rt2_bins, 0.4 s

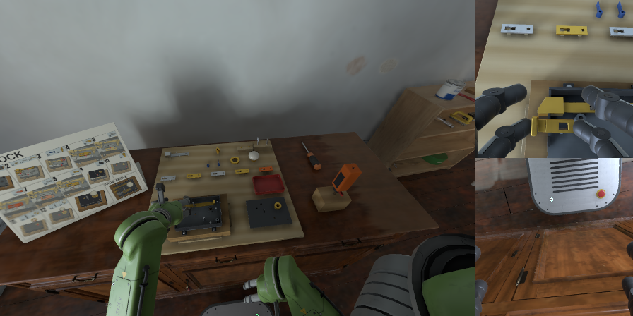R 180 -121 885, 0 0 -100, 9 100 0, 126, tips 18 -74 147, 18 74 147, -18 74 147, -18 -74 147. L 438 162 1059, 68 -1 -73, -1 -100 1, 49, tips 18 32 147, 18 -32 147, -18 -27 148, -18 27 149. Base. Camera 109 -10 1618, 68 -8 -73, -12 -99 0

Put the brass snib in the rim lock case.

0 128 128 128 128 128 128 0 128 128 128 128 128 128 128 128 128 128 128 128 126 127 120 128 128 128 156 128 128 128 128 128 128 128 128 128 128 128 128 128 128 128
